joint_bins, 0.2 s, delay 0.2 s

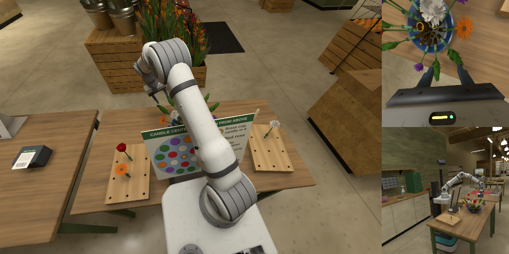R joints -18 47 78 -17 59 14, 676 145 221, 2 -26 -97, -23 94 -25, 58. Torso joints 608. Base. Head -14 54. Camera -5 133 830, 57 -14 -81, -24 -97 0

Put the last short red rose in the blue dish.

114 115 151 127 113 162 136 128 128 128 128 128 128
